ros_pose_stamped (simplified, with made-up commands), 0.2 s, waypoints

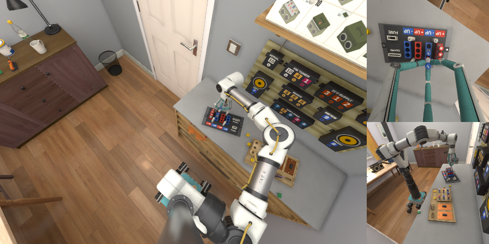R 614 153 131, -2 0 -100, 12 99 0, 12, tips 0 -12 199, 11 6 199, -11 7 199. Base. Camera 51 37 1045, 31 26 -92, 63 -77 0
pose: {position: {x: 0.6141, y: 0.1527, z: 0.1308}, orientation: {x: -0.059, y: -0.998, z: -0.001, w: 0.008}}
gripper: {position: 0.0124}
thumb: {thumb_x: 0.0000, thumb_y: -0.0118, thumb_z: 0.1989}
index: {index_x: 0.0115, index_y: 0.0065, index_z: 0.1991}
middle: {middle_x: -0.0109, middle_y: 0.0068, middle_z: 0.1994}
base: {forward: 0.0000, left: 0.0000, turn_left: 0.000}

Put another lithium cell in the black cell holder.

pose: {position: {x: 0.6143, y: 0.1538, z: 0.1167}, orientation: {x: -0.060, y: -0.998, z: -0.003, w: 0.005}}
gripper: {position: 0.0000}
thumb: {thumb_x: 0.0000, thumb_y: -0.0030, thumb_z: 0.1964}
index: {index_x: -0.0005, index_y: 0.0005, index_z: 0.1941}
middle: {middle_x: 0.0001, middle_y: -0.0012, middle_z: 0.1944}
base: {forward: 0.0000, left: -0.0002, turn_left: 0.000}
